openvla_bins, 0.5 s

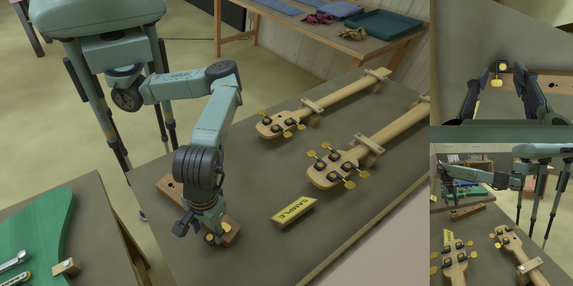R -15 216 580, 7 72 70, -78 -40 48, 50. Base. Camera 665, -1 -69 -73

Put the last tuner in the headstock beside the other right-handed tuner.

130 145 144 127 127 129 106 128 128 128
